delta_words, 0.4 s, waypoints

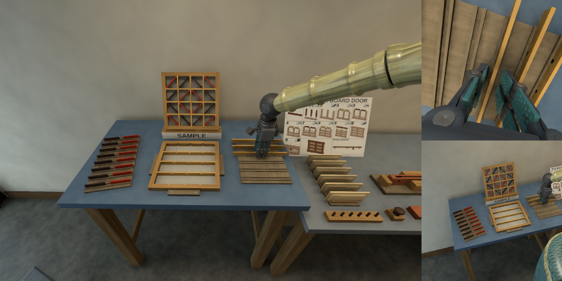R 220 568 601, -1 100 0, 1 0 100, 26. Base. Camera 603, 0 64 76, 100 0 0

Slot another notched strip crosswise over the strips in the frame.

R right 1 down 1 tipaway 0 close 26 B500500500
